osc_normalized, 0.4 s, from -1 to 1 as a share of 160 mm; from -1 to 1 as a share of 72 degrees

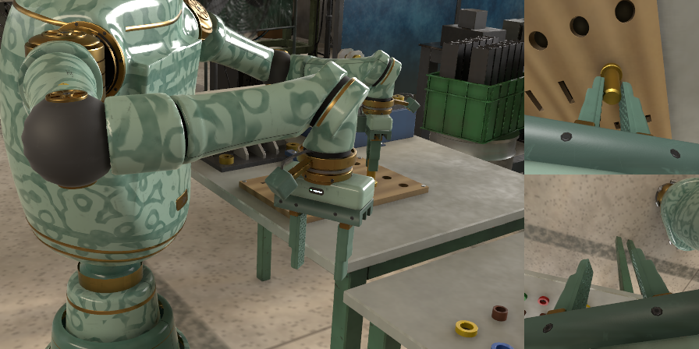R 454 -336 984, -1 1 -100, -96 27 1, 48. L 482 345 887, 0 -1 -100, 26 -96 1, 19. Base. Camera 538 -1071 1376, -20 92 -35, 97 22 2

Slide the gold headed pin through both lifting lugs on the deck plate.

[0.000, 0.000, 0.000, 0.000, 0.000, 0.000, 0.13, -0.001, 0.003, 0.481, 0.000, 0.000, 0.000, 1.00, 0.000, 0.000, 0.000]
